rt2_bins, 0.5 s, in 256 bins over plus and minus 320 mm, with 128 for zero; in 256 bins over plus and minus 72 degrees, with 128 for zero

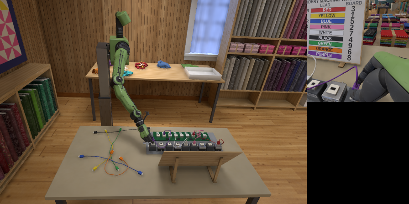R 258 -759 926, 58 -8 -81, -12 -99 1, 1, tips 16 36 124, 16 60 125, 7 45 63, -10 43 56. Base. Camera 39 -1774 1801, 18 86 -47, 98 -17 6

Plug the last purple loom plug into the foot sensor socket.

0 128 128 128 129 129 128 254 128 128 128 128 128 128 128 128 128 128 128 128 128 128 128
